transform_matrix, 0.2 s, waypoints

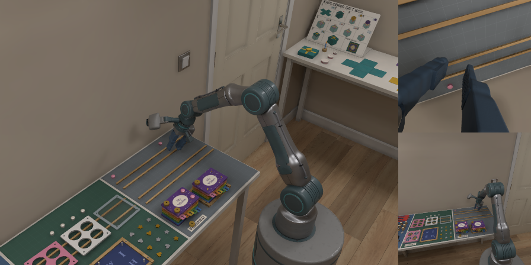R 641 -205 884, 38 3 -92, 72 62 32, 30. Base. Camera 90 1227 2148, 22 -76 -61, -95 -31 4
matrix: -0.585 0.716 0.381 0.641 0.782 0.622 0.031 -0.205 -0.215 0.316 -0.924 0.884; gripper: 0.030
base: 0.000 0.000 0.000

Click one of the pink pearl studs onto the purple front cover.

matrix: -0.720 0.546 0.428 0.682 0.630 0.773 0.075 -0.244 -0.290 0.324 -0.901 0.869; gripper: 0.028
